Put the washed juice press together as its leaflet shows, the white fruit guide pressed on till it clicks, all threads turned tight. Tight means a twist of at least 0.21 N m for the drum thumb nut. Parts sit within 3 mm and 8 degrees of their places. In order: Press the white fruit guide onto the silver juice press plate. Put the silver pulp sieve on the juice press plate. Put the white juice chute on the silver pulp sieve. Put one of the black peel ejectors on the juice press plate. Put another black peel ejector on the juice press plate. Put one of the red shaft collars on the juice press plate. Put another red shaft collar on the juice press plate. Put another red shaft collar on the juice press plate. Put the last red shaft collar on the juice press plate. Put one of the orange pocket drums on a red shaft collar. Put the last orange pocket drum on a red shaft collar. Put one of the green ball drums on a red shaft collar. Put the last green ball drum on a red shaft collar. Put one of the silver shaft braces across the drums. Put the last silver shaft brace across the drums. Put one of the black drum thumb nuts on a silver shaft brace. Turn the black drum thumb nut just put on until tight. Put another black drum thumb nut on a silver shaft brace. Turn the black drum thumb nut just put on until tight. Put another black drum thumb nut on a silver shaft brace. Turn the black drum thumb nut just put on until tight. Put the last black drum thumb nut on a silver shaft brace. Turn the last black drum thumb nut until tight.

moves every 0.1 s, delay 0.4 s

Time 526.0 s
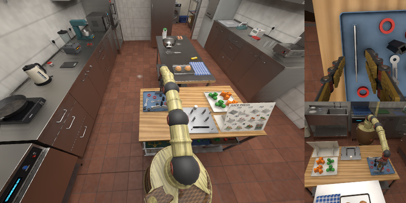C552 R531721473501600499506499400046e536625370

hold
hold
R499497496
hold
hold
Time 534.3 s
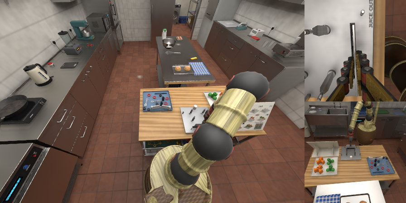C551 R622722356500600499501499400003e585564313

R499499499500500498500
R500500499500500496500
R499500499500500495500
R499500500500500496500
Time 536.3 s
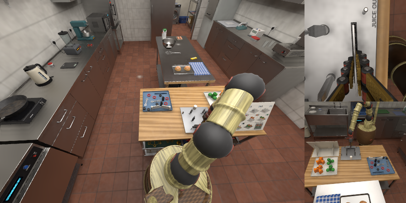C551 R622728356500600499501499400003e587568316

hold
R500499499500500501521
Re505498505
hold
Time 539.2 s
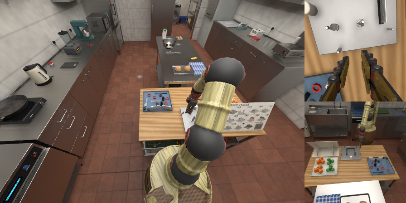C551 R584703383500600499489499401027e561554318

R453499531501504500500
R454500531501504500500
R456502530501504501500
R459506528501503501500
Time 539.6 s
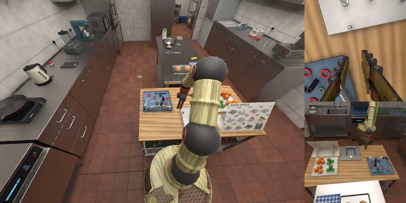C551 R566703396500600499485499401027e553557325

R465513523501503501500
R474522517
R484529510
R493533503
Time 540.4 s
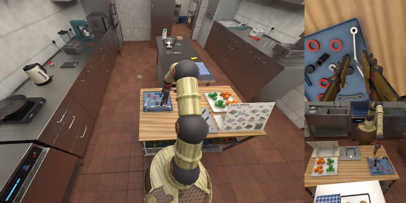C552 R537712416500600499476500403027e540569340

hold
R499497499
hold
R499500499
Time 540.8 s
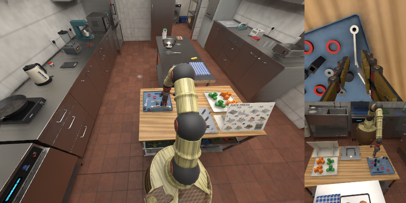C552 R537722416500600500476500403027e539576344

R499506499
R499514498
R499519498
R500520498
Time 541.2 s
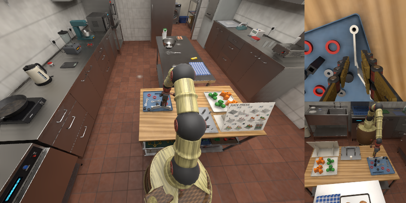C551 R537723416500600500476500403027e539576344

R500517499
R500514498
R500508498
hold
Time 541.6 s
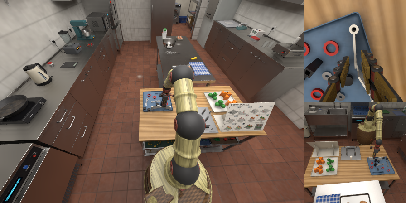C551 R537728416500600500476500403027e539579347

hold
hold
R499498499500500500473
hold
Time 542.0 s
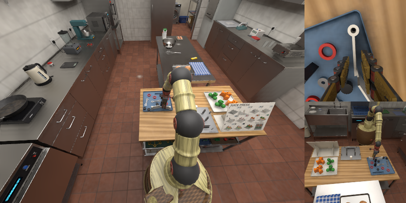C552 R537734416500600500476500403027e539583349

hold
hold
hold
hold
hold
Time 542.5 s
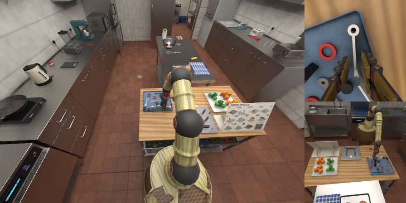C552 R537734416500600500476500403027e539583349

hold
hold
hold
R500492498
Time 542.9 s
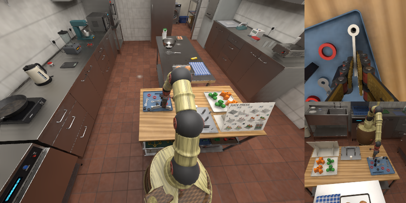C552 R537734416500600500476500403005e539583349

R500481498
R500470499
R499464499
R499464498
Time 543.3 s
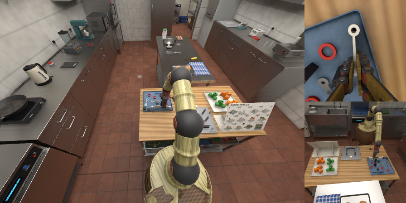C552 R537734416500600500476500403004e539583349

R499465499
R500465500
R500464499
R500464498
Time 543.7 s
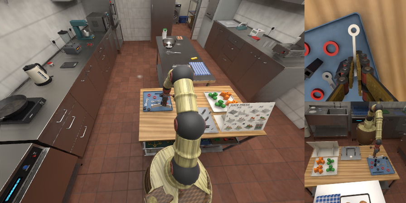C552 R537725416500600501476500403004e539577345

R500464497500501500500
R503467495500505500500
R508472492500510500500
R513481487499515500500
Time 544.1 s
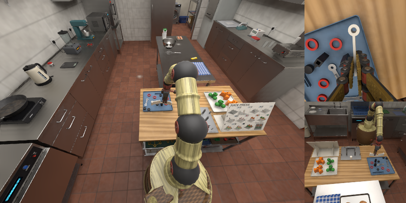C552 R537712416500600500476500403004e539569339

R515488485499517500500
R516494484499519500500
R516497483500519500500
R517498482500520500500
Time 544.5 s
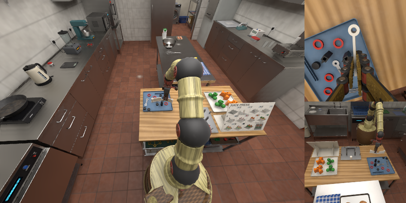C551 R538699415500600501470501405004e540562333

R517497483500520500500
R517498482500520500500
R517498483500520500500
R517499482499520500500
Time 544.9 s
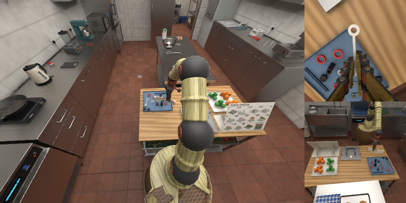C551 R544697409500600500447500415004e543559329

R517498483499520500500
R517499483500520500500
R517498483500520500500
R517497482500520500500
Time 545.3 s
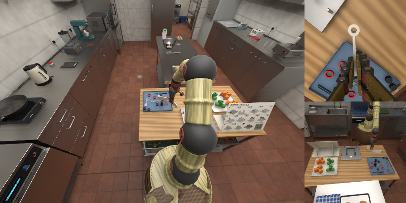C551 R552696403500600500425500433004e546556325

R517498483500520500500
R517498483500520500500
R517498483499520500500
R517498482499520499500
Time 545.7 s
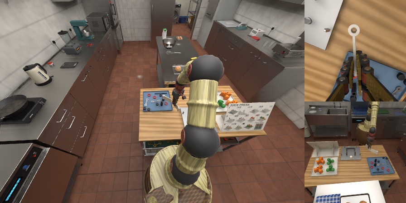C551 R558696397499600500410499457004e549554321

R516498482500520499500
R516498483500520500500
R517498483500520500500
R517498483500520500500
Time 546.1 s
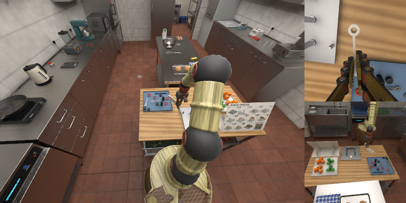C551 R565696390499600500401499484004e552552317

R517498483500520500500
R517498482500521500500
R517498483500520499500
R517498482500520499500
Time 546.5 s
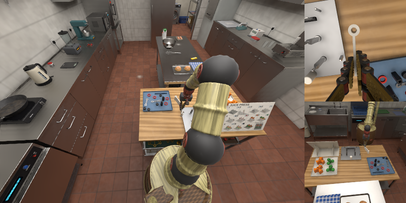C551 R572696384499600500401499512004e554551314

R516499482500520500500
R517498483500520500500
R517498483499520500500
R517498483499520500500
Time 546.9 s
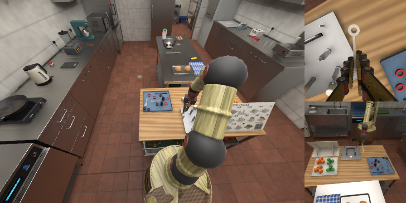C551 R579696378499600500408499540004e557549310

R517498483500520500500
R517498483500520499500
R517498482500520499500
R516498482500520499500
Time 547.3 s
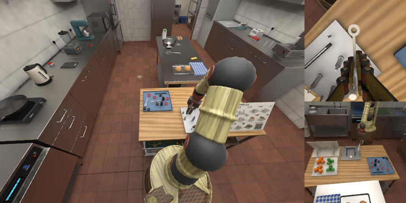C551 R586696371499600500423500563004e560548307

R517498483500520500500
R517498483500520500500
R517498483500520500500
R517498483500520499500
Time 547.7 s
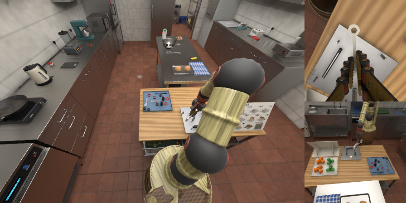C551 R593696365499600500444500583004e562548304

R517498483499520499500
R516499482499520500500
R516499482500520500500
R516501483500520499500
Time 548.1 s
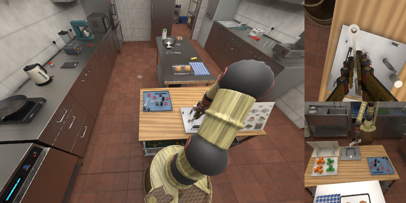C551 R600696359499600500469500595004e564547300

R516503484500519499500
R514511486500516499500
R511522489500512500500
R506531492500508500500
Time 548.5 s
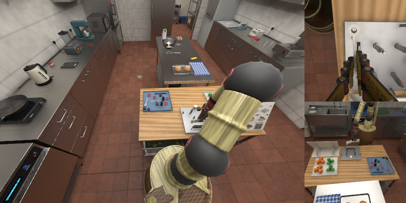C551 R607696352499600500497500600004e567547298

R502535496
R500527498500501499500
R500513499
hold
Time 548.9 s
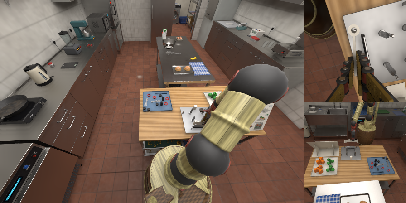C551 R612701347499600500519500598004e572549299

hold
hold
hold
R500506499
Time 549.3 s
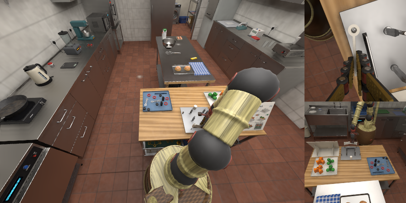C551 R613713346499600499523501597004e576555304

R499512499
R499511498
hold
hold
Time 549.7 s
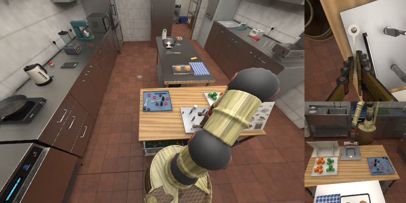C551 R613713346499600499523501597004e577555304

hold
hold
R500503500
R500508500501499500500
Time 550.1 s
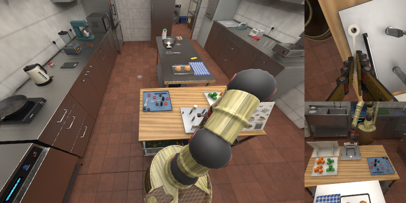C551 R613717346499600499523501597004e578557306

R500509499
R500506499
R500504499
R499504499
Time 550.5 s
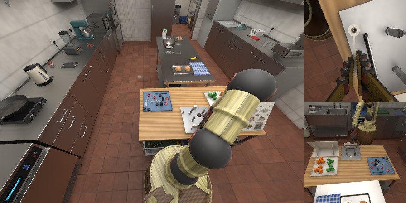C551 R613717347499600499523501597004e579557306

hold
R499500499500500500500
hold
hold
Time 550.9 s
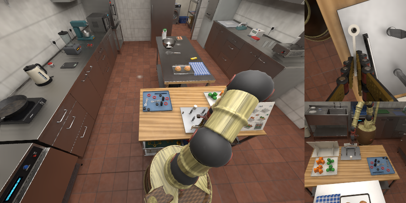C551 R613721346499600500522500598004e580559308

hold
R499505498
R499513498
R499517499
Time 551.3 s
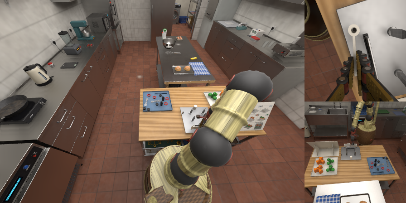C551 R613722347500600500522500598004e580560308

R499515499
R499511498
R499507498
R499503498
hold
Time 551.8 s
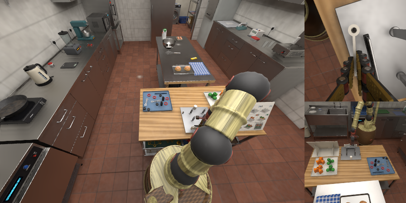C551 R613726347500600500522500598004e583563311

hold
hold
R499499499500500500510
R499499499500500500509
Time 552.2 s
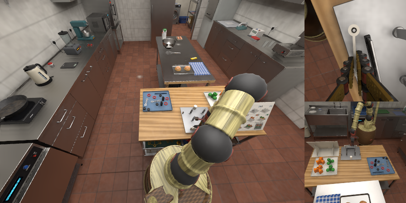C551 R613730346500600500522500598004e584566312

hold
hold
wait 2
R500491499
R500478498
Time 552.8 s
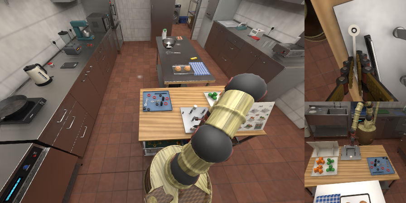C551 R613730346500600500522500598007e584566313

R497466502500498500500
R490461507500494500500
R482467514500489500500
R477478521500484500500
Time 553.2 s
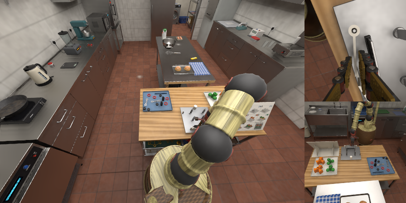C551 R613730346500600500522500598015e584565312

R473490525499481501500
R471496527499480501500
R471498527500480500500
R470498526501480500500
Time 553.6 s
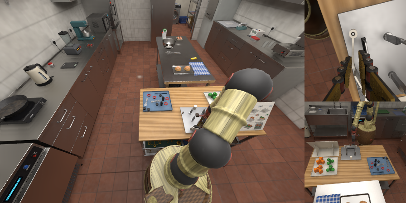C551 R610716350500600501514499599015e576557307

R470498526501479501500
R470498527501479501500
R471498527500480501500
R471499527500480500500
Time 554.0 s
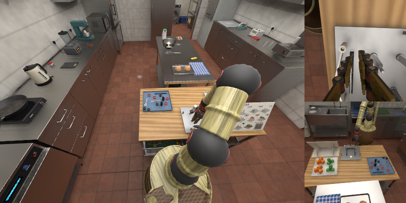C551 R599714360500600499488501599015e570556311

R470499527501480500500
R470498527501480501500
R470497526501480501500
R471497527501480501500
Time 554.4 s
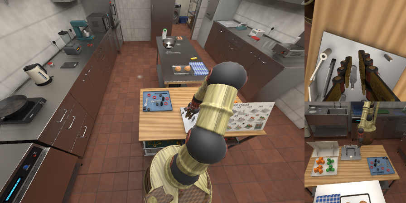C551 R588714371500600499460501592015e564557317

R471498526501480500500
R471499527500480500500
R470499527500480500500
R470498526500479501500
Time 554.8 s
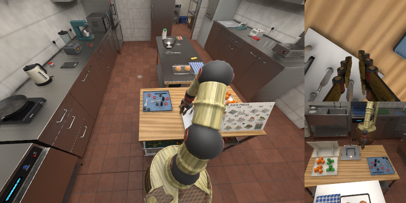C551 R576714382500600499436501577015e559559323

R471497526501480501500
R471497526501480501500
R471498526501480500500
R471498527501480500500
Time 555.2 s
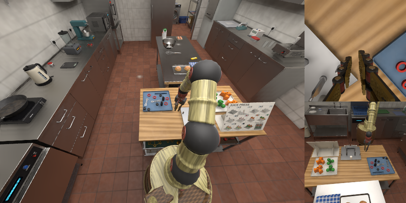C551 R564714393501600499417501556015e553562329

R471498527501480500500
R471498527501480501500
R471498526500480501500
R472500525500480500500
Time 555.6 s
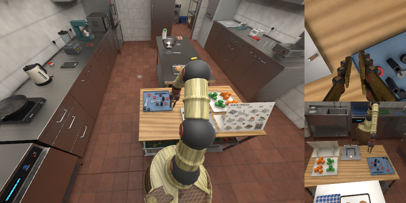C551 R553713404500600499405500531015e547566334

R473503524501481500500
R475506522501483500500
R480509517501487500500
R488513510501492500500
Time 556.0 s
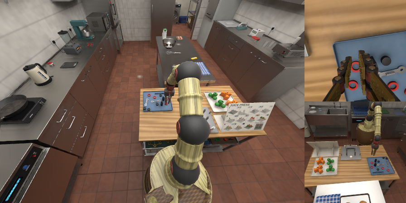C551 R542713415500600499400500503015e542570340

R494511504501496501500
Re498506511
hold
hold
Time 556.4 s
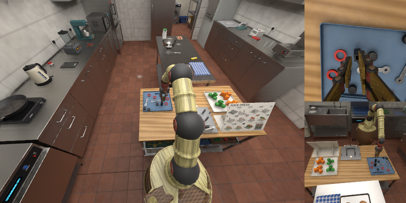C552 R532716425501600499402500479015e537577346

R499499498
hold
hold
R500498498500500500520
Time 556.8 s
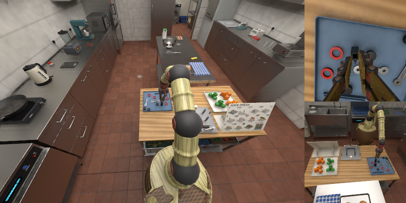C552 R531720426500600500403500476015e536579348

hold
hold
hold
hold
hold
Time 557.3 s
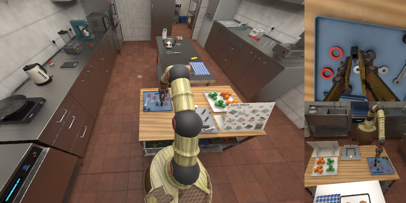C552 R531720426500600500403500476015e536579348

hold
hold
R500501499
R500507500
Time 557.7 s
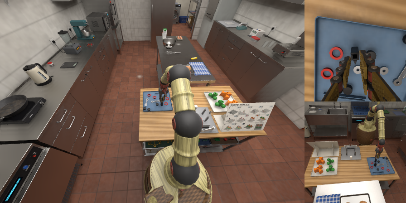C552 R531720426500600500403500476024e536579348

R499511500
R499510499
R499509499
R500512498
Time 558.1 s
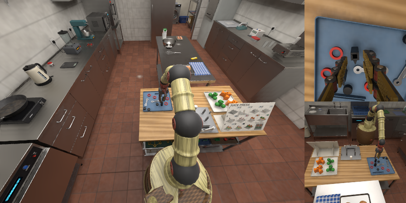C552 R531720426500600500403500476035e536579348

R500516498
R500517499
R499512499
R499505499
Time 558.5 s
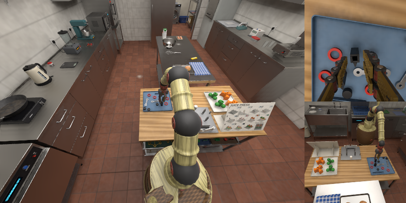C552 R531725426500600500403500476035e536582349

hold
R500498498500500500500
R500498498
hold
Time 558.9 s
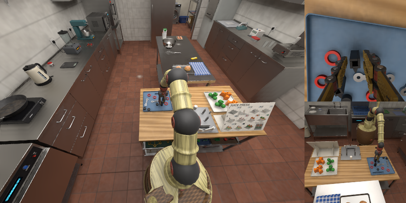C552 R531732426500600500403500476035e536586352

R500498500500500500465
hold
hold
hold
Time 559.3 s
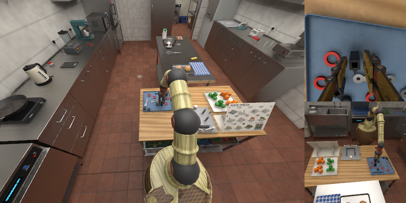C552 R531732426500600500403500476035e536587352

hold
R499498498
hold
hold
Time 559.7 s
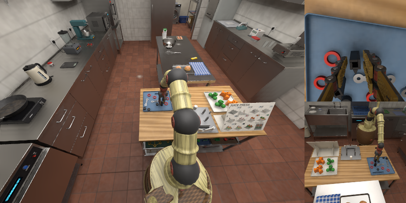C552 R531732426500600499403499476034e536587352

R500496499
R500486499
R500475499
R500466498500501500500
